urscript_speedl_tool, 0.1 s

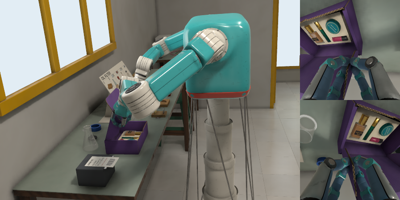R -140 533 1563, -40 89 -22, -54 -42 -73, 3, tips 0 -8 122, 9 0 123, 0 9 123, -9 0 123. L -175 536 1335, -30 88 36, 24 44 -87, 3, tips 0 9 122, 8 0 123, 0 -7 123, -10 0 123. Base. Camera 685, -3 31 95, 100 8 0

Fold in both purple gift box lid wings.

speedl(in_tool([0.027, 0.014, 0.018, -0.22, -0.10, 0.70]), a=5) # right
rq_move(255) # right
set_thumb([0.000, 0.000, 0.000]) # right
set_index([0.000, 0.000, 0.000]) # right
set_middle([0.000, 0.000, 0.000]) # right
set_ring([0.000, 0.000, 0.000]) # right
speedl(in_tool([0.025, -0.015, 0.019, 0.30, -0.17, -0.69]), a=5) # left
rq_move(255) # left
set_thumb([0.000, 0.010, 0.006]) # left
set_index([0.010, 0.000, 0.000]) # left
set_middle([0.000, 0.000, 0.000]) # left
set_ring([0.000, 0.000, 0.000]) # left
set_base([0.000, 0.000, 0.00])
